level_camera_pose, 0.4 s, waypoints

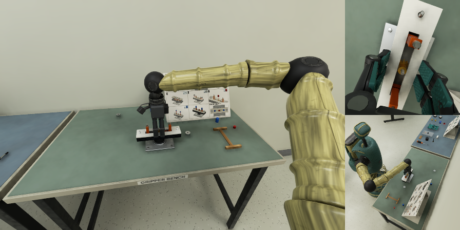R -67 407 523, 0 100 0, -15 0 99, 55. Head -14 32. Camera 486, 0 53 85, 100 0 0
R483602381500600500485500599055 E500500

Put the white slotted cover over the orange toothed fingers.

R483602381500600500485500599070
